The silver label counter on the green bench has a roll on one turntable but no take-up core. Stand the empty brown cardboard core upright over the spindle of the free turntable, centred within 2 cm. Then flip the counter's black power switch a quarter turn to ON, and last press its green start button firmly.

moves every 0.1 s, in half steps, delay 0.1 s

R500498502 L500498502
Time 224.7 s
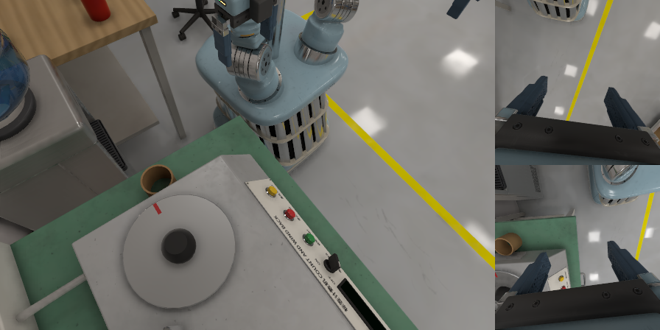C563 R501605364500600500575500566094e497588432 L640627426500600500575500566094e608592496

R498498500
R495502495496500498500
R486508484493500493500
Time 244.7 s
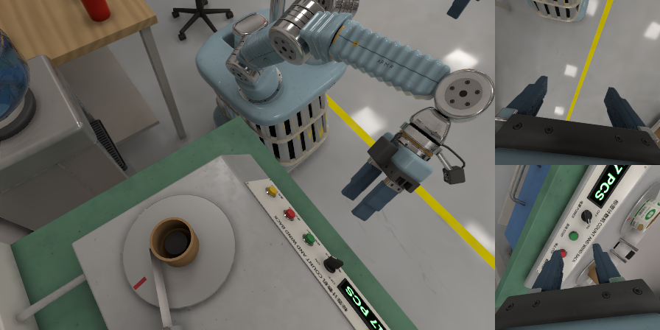C563 R549628293445568452502443418057e528607379 L640627426500600500575500566094e608592496

hold
hold
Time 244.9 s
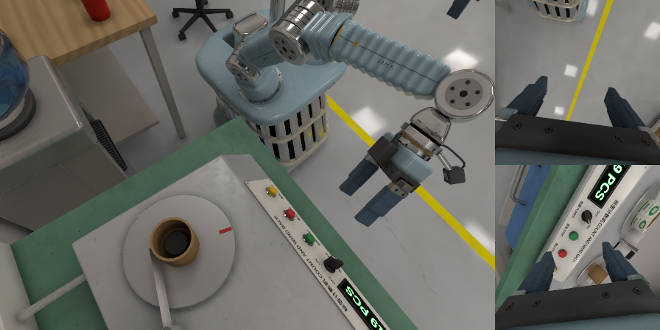C563 R549629293445568452502443418085e528607379 L640627426500600500575500566094e608592496

R500496500
hold
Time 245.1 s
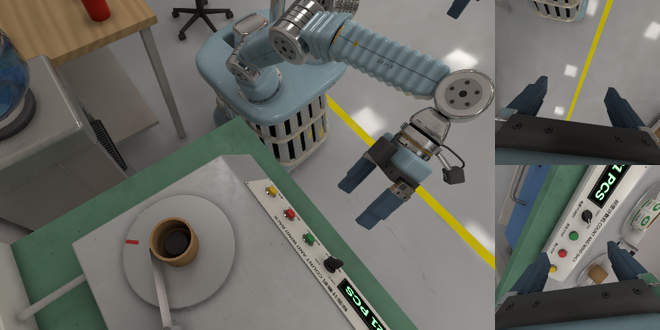C563 R549629293445568452502443418094e528607379 L640627426500600500575500566094e608592496

hold
hold
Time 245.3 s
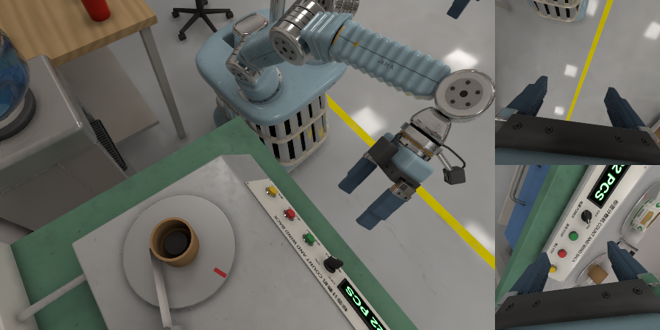C563 R549628293445568452502443418094e528607379 L640627426500600500575500566094e608592496

hold
hold
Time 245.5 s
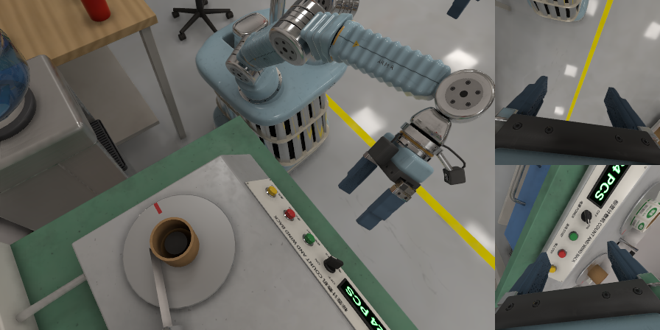C563 R549628293445568452502443418094e528607379 L640627426500600500575500566094e608592496

hold
hold
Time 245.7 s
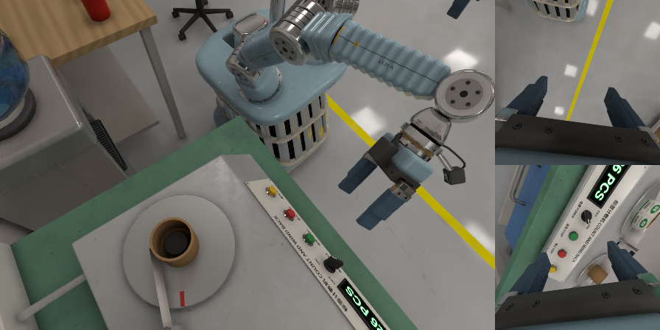C563 R549628293445568452502443418094e528607379 L640627426500600500575500566094e608592496

hold
hold
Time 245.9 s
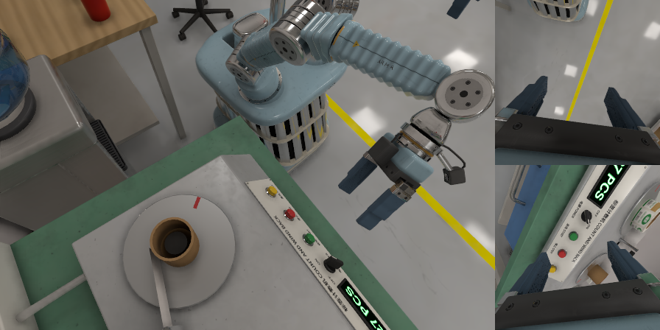C563 R549628293445568452502443418094e528607379 L640627426500600500575500566094e608592496

hold
hold
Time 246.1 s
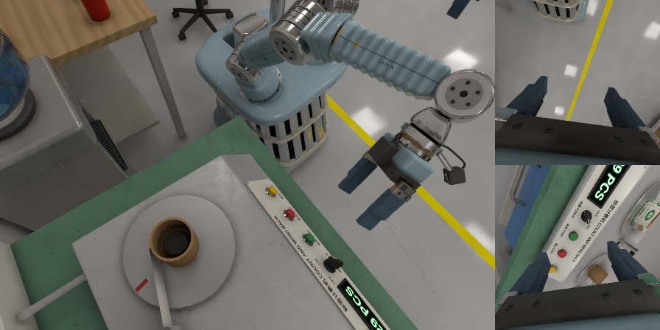C563 R549628293445568452502443418094e528607379 L640627426500600500575500566094e608592496

hold
hold
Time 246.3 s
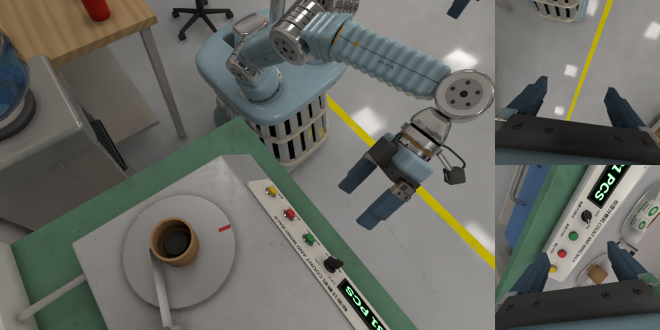C563 R549628293445568452502443418094e528607379 L640627426500600500575500566094e608592496

hold
hold
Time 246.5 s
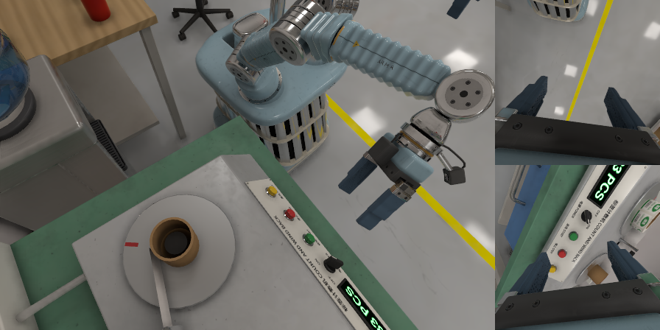C563 R549628293445568452502443418094e528607379 L640627426500600500575500566094e608592496

hold
hold
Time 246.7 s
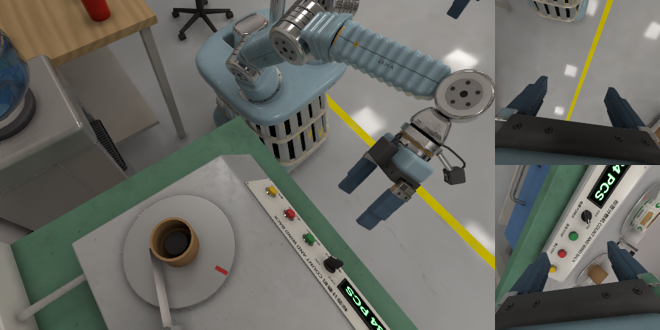C563 R549628293445568452502443418094e528607379 L640627426500600500575500566094e608592496

hold
hold
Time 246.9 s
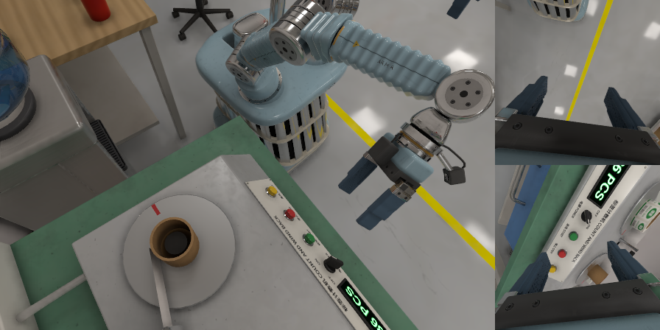C563 R549628293445568452502443418094e528607379 L640627426500600500575500566094e608592496

hold
hold
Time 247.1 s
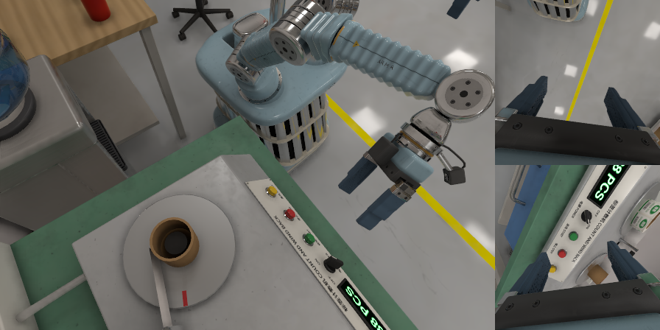C563 R549628293445568452502443418094e528607379 L640627426500600500575500566094e608592496

hold
hold
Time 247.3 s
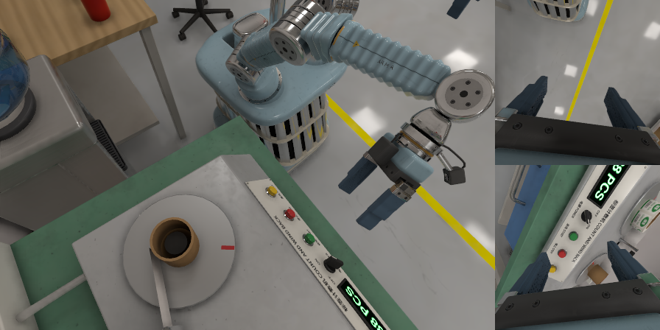C563 R549628293445568452502443418094e528607379 L640627426500600500575500566094e608592496

done
